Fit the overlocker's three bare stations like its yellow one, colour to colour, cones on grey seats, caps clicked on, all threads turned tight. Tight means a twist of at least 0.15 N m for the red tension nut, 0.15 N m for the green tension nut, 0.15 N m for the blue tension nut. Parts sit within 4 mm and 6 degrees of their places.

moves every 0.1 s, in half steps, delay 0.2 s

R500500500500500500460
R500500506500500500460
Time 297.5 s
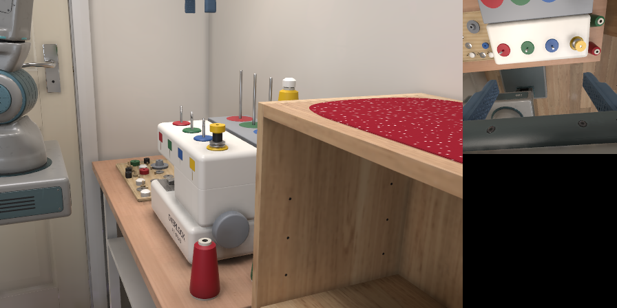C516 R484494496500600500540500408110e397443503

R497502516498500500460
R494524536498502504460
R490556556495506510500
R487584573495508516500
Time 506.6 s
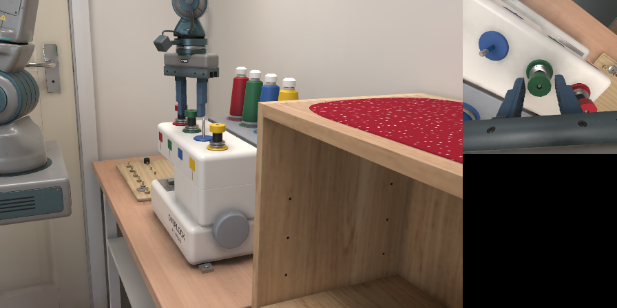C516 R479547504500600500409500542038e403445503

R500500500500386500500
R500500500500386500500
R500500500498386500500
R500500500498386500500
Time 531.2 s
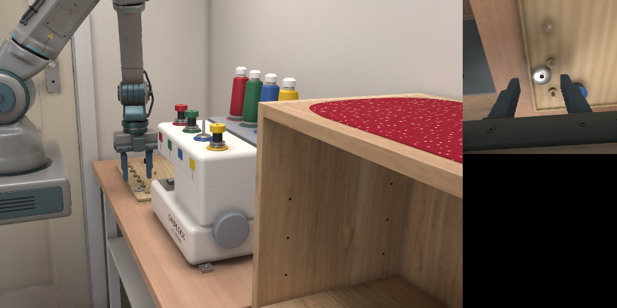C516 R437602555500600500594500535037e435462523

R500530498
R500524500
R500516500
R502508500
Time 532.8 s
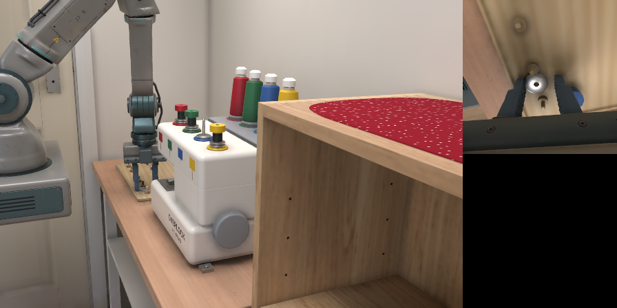C516 R442610556500600500597500525037e440468528

R500500500500500500463
hold
hold
hold
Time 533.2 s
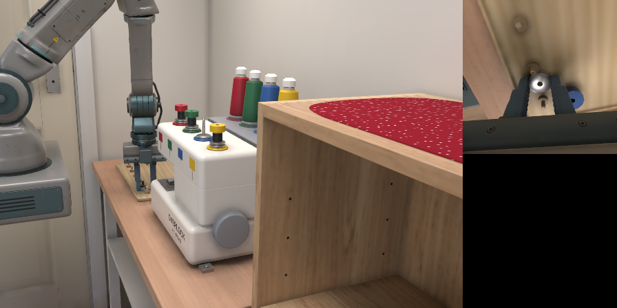C516 R442610556500600500597500525027e439467528

R500492500
R500476500
R502448500
R506418498
R516396495500522500500
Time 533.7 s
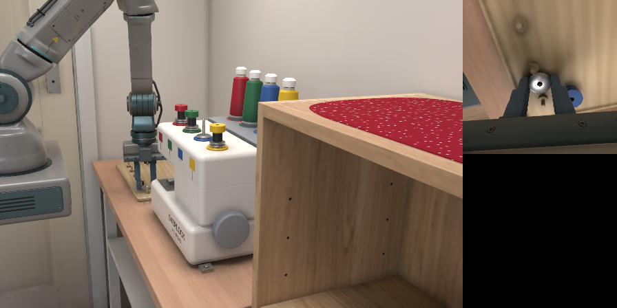C516 R442608556500600500597500525027e439466526

R527386490500562500500
R541382485502594500500
R553378481502606500500
R566378476502608502500
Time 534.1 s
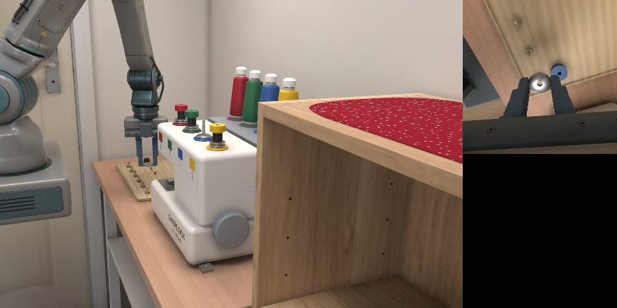C516 R445589555501600500600499508027e429456511

R572382472500608502500
R575386461500588500500
R576392447500548500500
R573402426
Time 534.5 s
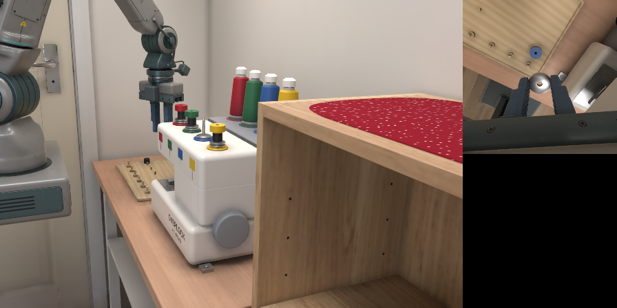C516 R459563550500600500574500433027e408446505

R568416410
R559430394
R550446379
R542460370e492500473
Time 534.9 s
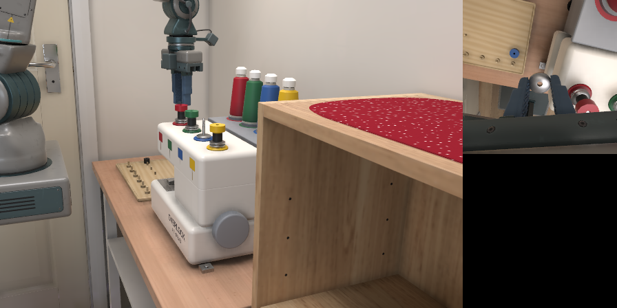C516 R471546538500600501566501424027e402444502

R537472366
R533482364
R531490366498500500500
R526504381
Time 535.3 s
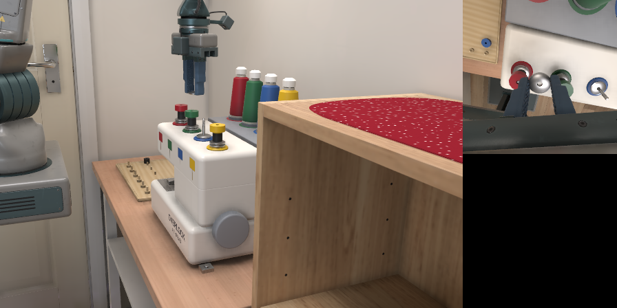C516 R481536510500600501566501424027e401444496

R520524407
R512536443
R506536474
R500524494
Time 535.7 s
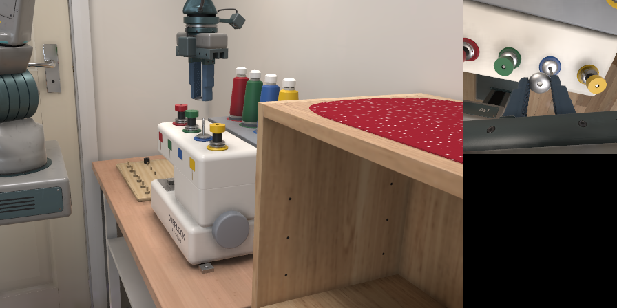C516 R485537490500600500566501424027e404446491

R500512502
hold
hold
hold
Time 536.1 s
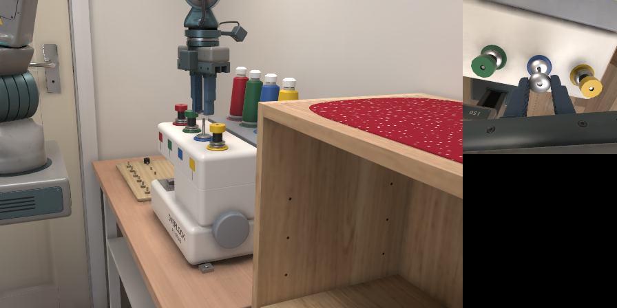C516 R486543486500600500566500424027e406447489

R502504500
R502508500
R502514500
R500518500
R500530500
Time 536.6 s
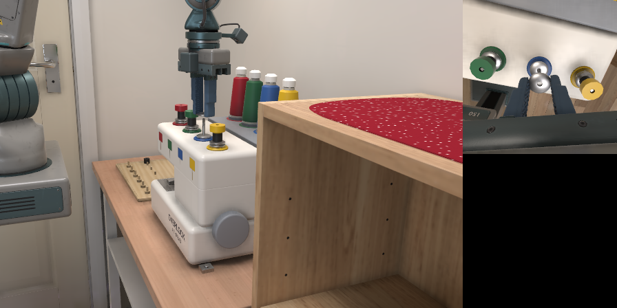C516 R486544487500600500566500424027e407447489

R500540500
R500542500
R500534500
R500520500
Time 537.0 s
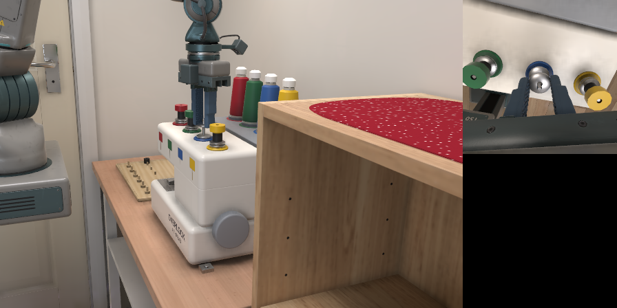C516 R486551487500600500565500424027e410448487

hold
hold
R500500500500500500514
hold
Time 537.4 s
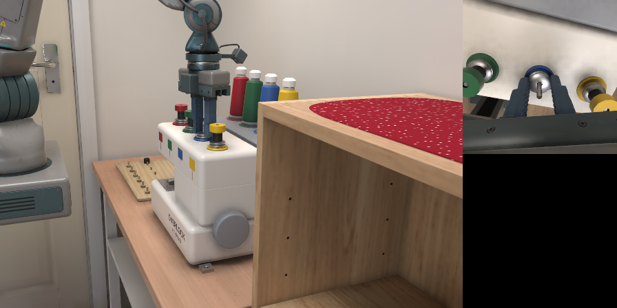C516 R486553487500600500565500424027e411449487

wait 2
R500498502
R500484500
R500466502500500500489
R497442514
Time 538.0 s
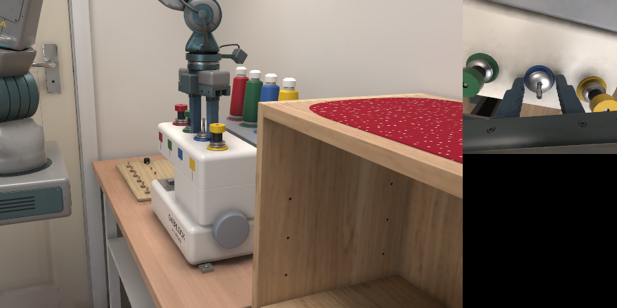C516 R486553487500600500565500424041e411449487

R494432534
R489444575500496500500
R483468611500492500500e476488531
R475488635500490500500
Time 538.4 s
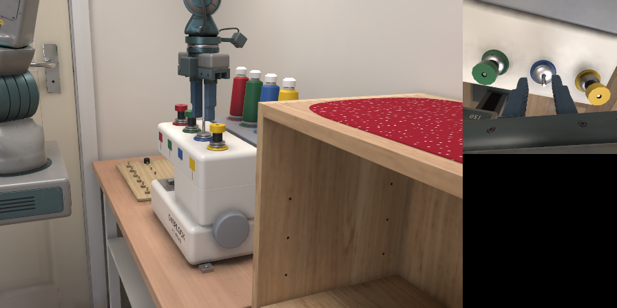C516 R486542491500600500565500424030e405446492

R471496636500492500500
R467506636500492500500
R463514634502492500500
R458524632502490500500
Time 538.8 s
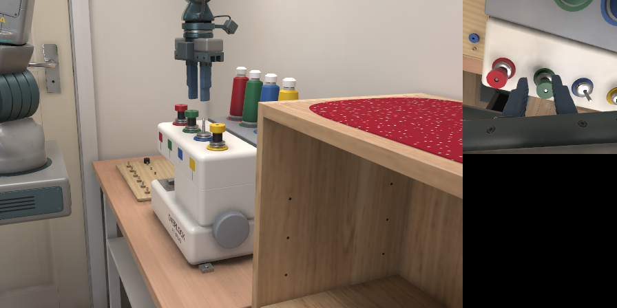C516 R481539513500600500569499428030e403445497

R454534627502490500500
R450544623500490502500
R446550619500492502500
R445556615502492500500
